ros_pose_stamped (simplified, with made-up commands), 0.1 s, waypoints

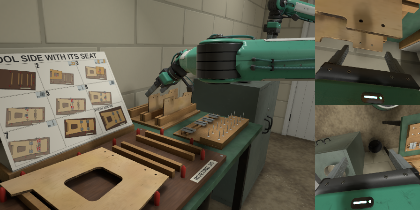R 458 -344 320, 0 0 -100, 0 100 0, 110. L 804 168 114, 71 0 -70, 0 100 0, 97. Base. Camera 218 972 338, 56 -78 -27, -81 -59 4
right_pose: {position: {x: 0.4583, y: -0.3445, z: 0.3195}, orientation: {x: 0.000, y: -1.000, z: 0.000, w: 0.001}}
right_gripper: {position: 0.1100}
left_pose: {position: {x: 0.8038, y: 0.1677, z: 0.1144}, orientation: {x: 0.001, y: 0.923, z: -0.001, w: 0.385}}
left_gripper: {position: 0.0972}
base: {forward: 0.0000, left: 0.0000, turn_left: 0.000}

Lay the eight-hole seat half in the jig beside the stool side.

right_pose: {position: {x: 0.4583, y: -0.3446, z: 0.3194}, orientation: {x: 0.000, y: -1.000, z: 0.000, w: 0.001}}
left_pose: {position: {x: 0.8082, y: 0.1679, z: 0.1097}, orientation: {x: 0.001, y: 0.923, z: -0.001, w: 0.385}}
